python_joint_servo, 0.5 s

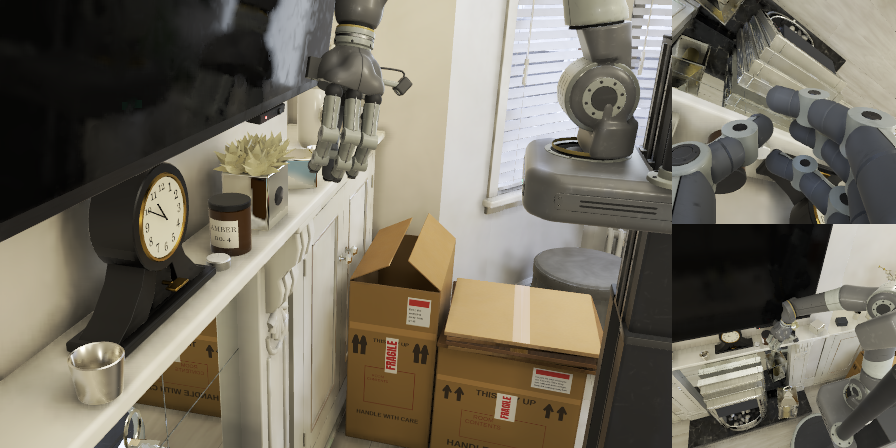R joints -6 9 28 118 0 49 -111, 445 308 1238, 6 29 -95, -54 82 22, 13, tips 0 -22 177, 30 -5 170, 0 15 178, -30 -5 170. Torso joints 938. Camera 195 1231 1504, 24 -90 -35, -96 -27 2
arm.servo_j([-0.099, 0.153, 0.484, 2.064, -0.006, 0.862, -1.932])
arm.gripper.move(0.013)
arm.move_thumb(0.000, -0.022, 0.177)
arm.move_index(0.030, -0.005, 0.170)
arm.move_middle(0.000, 0.015, 0.178)
arm.move_ring(-0.030, -0.005, 0.170)
torso.move(0.938)

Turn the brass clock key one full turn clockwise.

arm.servo_j([-0.067, 0.305, 0.623, 2.162, 0.311, 0.300, -2.109])
arm.gripper.move(0.012)
arm.move_thumb(0.000, -0.021, 0.176)
arm.move_index(0.030, -0.014, 0.161)
arm.move_middle(0.000, 0.015, 0.179)
arm.move_ring(-0.030, -0.014, 0.161)
